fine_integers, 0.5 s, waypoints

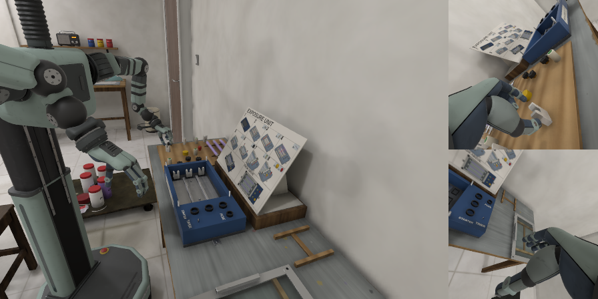R 442 -249 1059, 0 0 -100, 100 1 0, 81, tips 13 -8 104, 18 87 105, 3 87 105, -11 87 102. L 244 454 857, 30 -11 -95, -89 32 -32, 23, tips 13 -14 104, 12 -64 105, 5 -36 62, -8 -34 56. Base. Camera 741 -670 1376, -14 90 -42, 98 17 4
44226,-24881,105901,22146,22267,72,8060,1307,-807,10389,1768,8662,10508,308,8678,10534,-1071,8671,10239,24443,45415,85658,-16855,23971,-3915,2337,1273,-1440,10428,1250,-6445,10511,512,-3630,6241,-837,-3369,5564,0,0,0

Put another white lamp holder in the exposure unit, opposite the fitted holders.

44237,-24884,105883,22144,22268,71,8060,1300,-816,10386,1772,8666,10539,314,8782,10527,-1066,8658,10228,24465,45256,84460,-16810,23913,-3992,2311,1262,-1391,10425,1244,-6516,10523,510,-3691,6173,-835,-3369,5574,-4,9,-5
